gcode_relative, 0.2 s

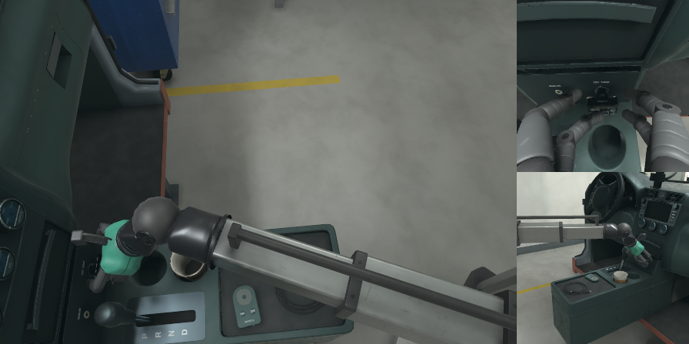R 450 -869 92, 45 -44 -78, -71 -70 0, 59, tips 18 -38 147, 18 37 147, -18 37 147, -18 -4 142. Camera 392 -507 805, -36 -32 -88, -64 77 -2

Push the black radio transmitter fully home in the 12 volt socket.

G91 G1 X-6.8 Y6.9 Z0.7 A-0.2 B-0.4 C0.1 S59.0
M100 (ring) 0.0 3.0 -1.4
